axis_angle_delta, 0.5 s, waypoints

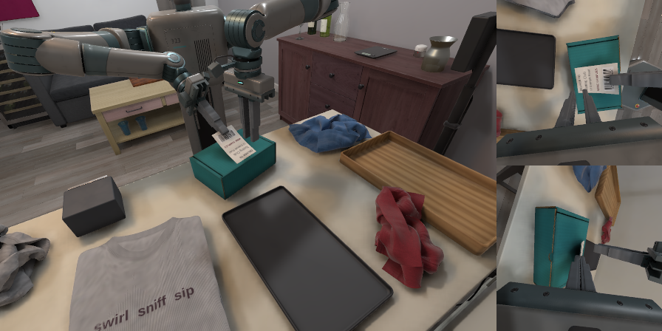R 606 24 132, 71 41 -57, 50 29 82, 0. L 671 92 143, 1 -2 -100, -86 -50 1, 18. Base. Camera 1243 -39 504, -77 15 -62, 25 96 -7

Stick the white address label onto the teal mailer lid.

right position: -1.0 -0.5 -2.9; rotation: -1.00 0.09 -0.02 0.1; gripper: 0.1
left position: -0.1 -3.0 -3.9; rotation: 0.98 0.21 0.03 1.4
base: 0.0 0.0 0.0
